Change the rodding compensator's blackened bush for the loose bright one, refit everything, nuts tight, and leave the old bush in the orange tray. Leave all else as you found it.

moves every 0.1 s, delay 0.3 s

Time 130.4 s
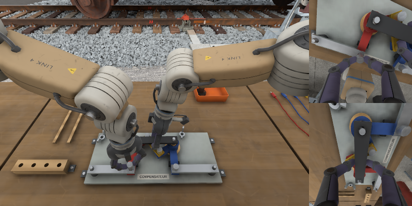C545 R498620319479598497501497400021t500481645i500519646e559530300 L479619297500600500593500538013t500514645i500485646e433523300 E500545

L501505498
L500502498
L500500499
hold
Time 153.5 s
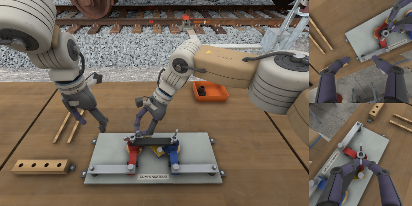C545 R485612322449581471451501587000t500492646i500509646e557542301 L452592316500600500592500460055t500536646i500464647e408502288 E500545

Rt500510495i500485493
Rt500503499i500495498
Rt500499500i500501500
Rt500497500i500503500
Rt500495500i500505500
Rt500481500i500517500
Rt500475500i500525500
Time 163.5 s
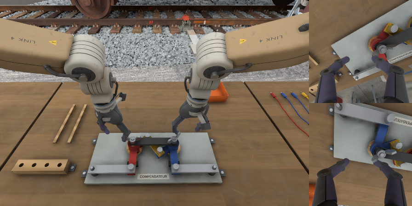C545 R530613326499600501401499483060t500464646i500540647e571517298 L464614321500600499591500458055t500536646i500464647e422518299 E500545

R514500485i500475495 L500498517t500486497
R513500484 L501497517
R507499486i500488497 L504498509t500500501
Ri500509502 L503498502t500511503
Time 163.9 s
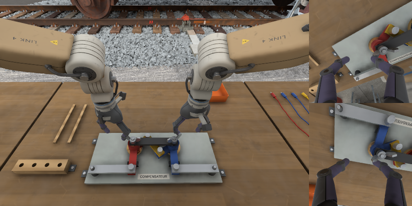C545 R531614325500600501401500484053t500464646i500534646e572517298 L463614324500600500591500459049t500530644i500464647e423518299 E500545

Ri500517504 Lt500514503
Ri500517504
Ri500511502 Lt500508501
Ri500512502 Lt500508501
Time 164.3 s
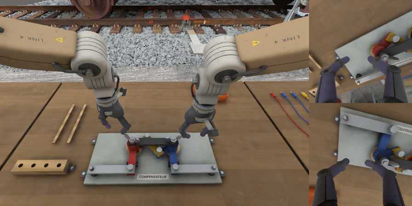C545 R533614321500600500402500482045t500464646i500525645e575516298 L464613327500600500592500460049t500530645i500464647e424519299 E500545

Ri500513501 Lt500508501
Ri500514501 Lt500509501
Ri500516501 Lt500510501
Ri500517501 Lt500511501
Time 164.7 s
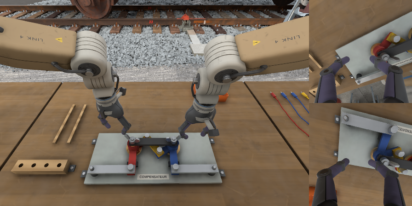C545 R534613321500600500402500482048t500464646i500528646e575516297 L463613327500600501592501460051t500532645i500464647e424518299 E500545

Ri500518501 Lt500512501
R498499498i500519501 L501499498t500512501
R503500500i500520501 L496499500t500513501
R508501502i500520501 L490500501t500513501
R505501509500503500500i500518500e496502501 L489500494500503500500
R497500516500506500500 L491500484500506500500
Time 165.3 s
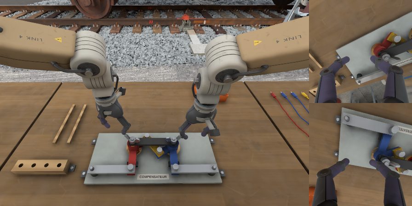C545 R535613321500600500402500482054t500464646i500534646e576516297 L462613328500600501592501460055t500536646i500464647e423518298 E500545

R485499515500508500500i500508500 L502499481500507500500t500502500
R477500505500508499500i500506500 L512499482500506500500t500501500
R483499496501506499500i500492500 L515499491500505500500t500494500
R492498490501504500500i500488500 L513498499500504500500t500492500
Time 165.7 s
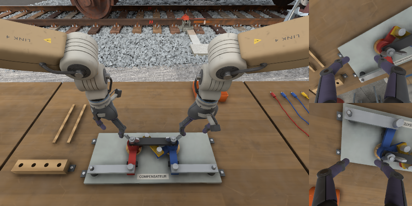C545 R534614326499600499401499489068t500464646i500548647e574517298 L460614324500600501589500454064t500545647i500464647e419518298 E500545

R500499488i500488500 L508498506
R504499488500501500500 L503499510t500496499
R505499489 L501499511
R504499488 L502498511
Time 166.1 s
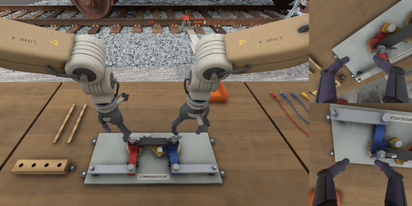C545 R530614323500600500400500495059t500464646i500540647e571517298 L465614323500600501586501450057t500538647i500464647e423518298 E500545

R503499487i500495499 L504498511t500496500
R503500486i500493499 L506498510t500494500
Lt500493500
Ri500492498 L505497508t500492500
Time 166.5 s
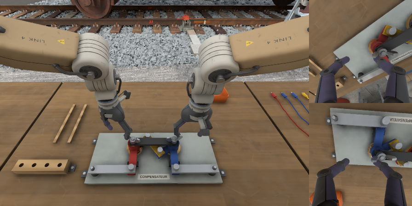C545 R531614322500600501400500498060t500464646i500540647e574517298 L466614325500600499585500447060t500541646i500464647e426518298 E500545

Ri500491498 Lt500492500
Ri500490498 Lt500491499
Ri500489498 Lt500490499
R502499490497493501500i500488498 L504497507503494500500
R503499492496491501500i500487498 L503496505503492499500t500490499
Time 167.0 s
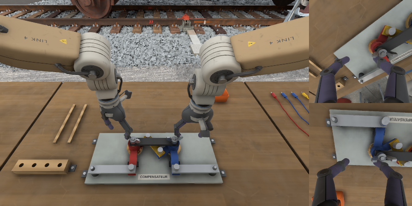C545 R531614321500600502400500500061t500464646i500541647e574517298 L466614325500600499584499446059t500540646i500464647e426518298 E500545

R500497496i500486498 L503494500503492499500t500490499
R497494500i500485498 L503492495t500490499
R496487501i500486497 L503485494
R497478500i500489498 L502477494
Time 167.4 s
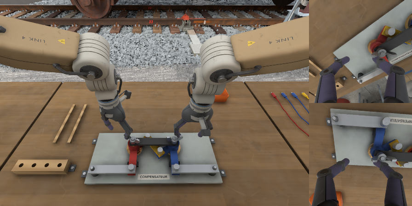C546 R531614322500600499400500496059t500464646i500539647e574517298 L466614324500600500586500449056t500537646i500464647e425518298 E500545

R504469495i500495499 L496469491t500500499
R512463489i500506502e513474488 L489463488t500506501
R520461481i500509502 L483461483t500507501
R525462476i500509502 L478463480t500506501
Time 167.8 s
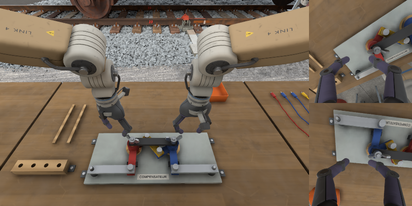C545 R530606322500600499400500493045t500464646i500526644e573512296 L466605322501600502588500452048t500529645i500464647e422513296 E500545

R527466475i500506501 L477467479
R526472476i500503500 L478473480
R522478481 L482479484e484486485
R514486487 L488486489
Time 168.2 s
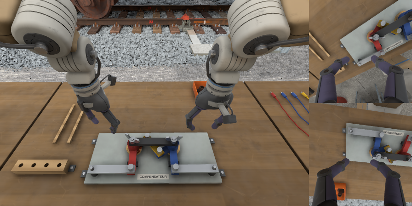C545 R539591314499600499400499492054t500464646i500534647e585501289 L458590315501600502588500452055t500536646i500464647e411503290 E500545

R508492493 L494492494
hold
hold
hold
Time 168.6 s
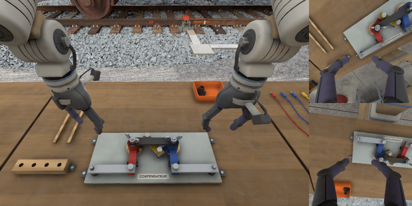C545 R546584309499600499400499492056t500464646i500536647e592498284 L452584311501600502588500452055t500536646i500464647e405499285 E500545

hold
hold
R500499498
hold
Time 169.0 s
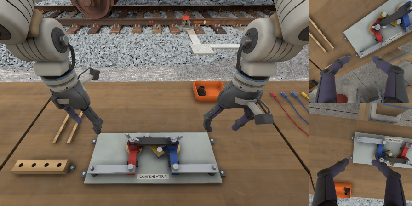C545 R546584308500600498400499492056t500464646i500536647e592498284 L452584310501600501588500452055t500536646i500464647e405499284 E500545

hold
hold
hold
hold
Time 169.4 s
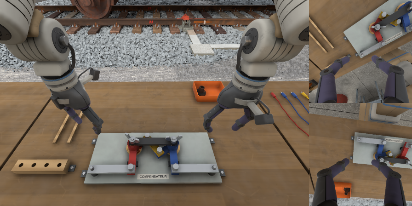C545 R546584308500600498400500492056t500464646i500536647e592498284 L452584310501600501588500452055t500536646i500464647e405499285 E500545

hold
hold
hold
hold
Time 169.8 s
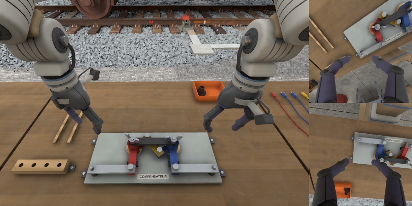C545 R546584308500600498400500492056t500464646i500536647e592498284 L452584310501600501588500452055t500536646i500464647e405499285 E500545

done
